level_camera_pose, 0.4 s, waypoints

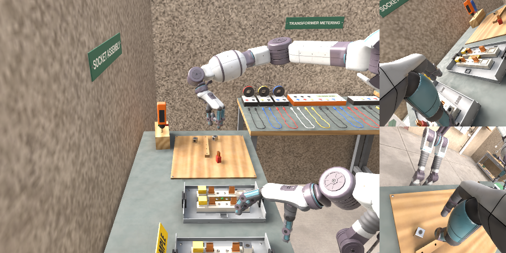R 115 631 1424, -1 100 -3, 67 -1 -74, 17, tips 21 32 153, 23 84 155, 9 54 93. L 203 621 708, -31 95 6, 80 30 -52, 119, tips 21 14 152, 30 -130 154, 6 -130 154. Base. Camera 1592, -1 41 91, 100 1 0
R529658606499600497567499426017t500500500i500500500m500500500 L551655427469595506580530448119t500500500i500500500m500500500 B500500500

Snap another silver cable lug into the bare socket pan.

R529669613500600500575500433017m500500499
